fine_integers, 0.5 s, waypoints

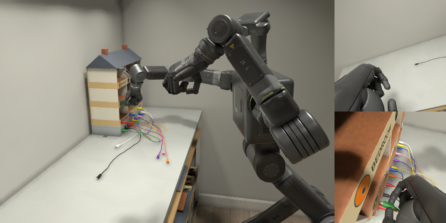R 617 -352 168, 50 18 -85, -26 -90 -35, 0, tips 18 35 106, 19 56 108, 7 45 62, -10 44 56, -22 42 50. L 336 327 400, 0 -29 -96, -100 0 0, 10, tips 17 -29 106, 18 -65 108, 6 -43 74, -10 -40 66, -21 -39 59. Base. Camera 365 1132 602, 2 -95 -30, -100 -2 -1
61671,-35187,16774,-27315,5050,-6837,9,1822,3525,10613,1910,5572,10794,664,4495,6227,-995,4360,5570,-2193,4204,5024,33611,32729,40034,20599,-20628,3087,1030,1733,-2895,10595,1777,-6521,10772,626,-4329,7419,-986,-4019,6588,-2148,-3863,5906,0,0,0

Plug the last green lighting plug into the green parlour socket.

61923,-34959,17016,-27372,4137,-6949,10,2023,4826,9931,2065,4322,10009,662,4517,6166,-1009,4365,5577,-2167,4220,5022,33580,32712,40047,20595,-20623,3094,1050,1675,-2935,10606,1799,-6542,10788,625,-4336,7436,-988,-4034,6530,-2113,-3844,5836,15,-7,6
